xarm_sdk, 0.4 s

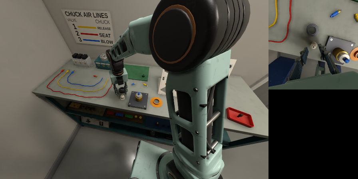R 337 382 68, 0 0 -100, 62 -78 0, 46. Base. Camera -7 161 568, 61 22 -76, 34 -94 0
arm.set_servo_cartesian([337.5, 381.8, 67.8, 179.8, -0.2, 38.6])
arm.set_gripper_position(282)
base.move(0.0, 0.0, 0.0)

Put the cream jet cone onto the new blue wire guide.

arm.set_servo_cartesian([337.5, 381.4, 45.8, 179.8, -0.2, 38.5])
